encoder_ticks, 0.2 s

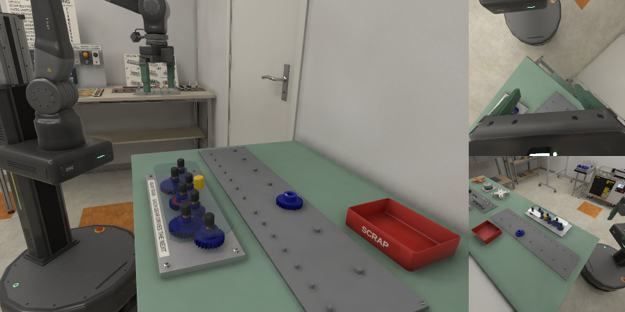R joints -25 13 95 0 71 25, 427 102 204, 0 0 -100, 0 100 0, 110. Torso joints 391. Base. Camera 1013 -647 323, -37 86 -35, 91 40 3
1761,2197,3134,2048,2861,2335,110,391,0,0,2048

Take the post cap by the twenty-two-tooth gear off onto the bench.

1761,2197,3134,2048,2861,2334,110,391,6,-16,2062
